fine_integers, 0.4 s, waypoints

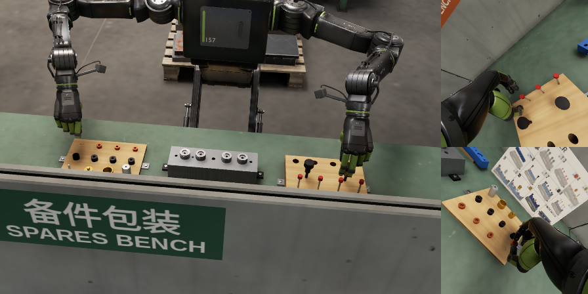R 453 -409 866, 0 0 -100, 97 26 0, 3, tips 18 33 106, 18 59 108, 6 43 67, -9 40 60, -20 38 55. L 570 363 940, 0 0 -100, -100 -1 0, 37, tips 15 -21 124, 24 -73 125, 6 -72 125, -10 -40 66, -21 -39 59. Base. Camera 1545 74 1869, -73 -3 -68, -8 100 4
45336,-40867,86559,19059,24918,6,333,1805,3301,10601,1845,5936,10756,633,4333,6735,-935,3985,6003,-1981,3751,5478,56975,36254,93953,-22298,22087,40,3654,1471,-2083,12408,2359,-7267,12512,640,-7208,12531,-967,-4005,6616,-2144,-3920,5935,0,0,0

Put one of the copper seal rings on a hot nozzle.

46071,-34304,90208,19473,24621,1,0,1816,3586,10437,1922,5462,10532,629,4334,6726,-955,4013,5964,-1915,3739,5485,57004,36266,93930,-22299,22087,42,3633,1463,-2096,12408,2338,-7270,12515,637,-7202,12535,-972,-4006,6630,-2124,-3921,5937,-21,-25,-2
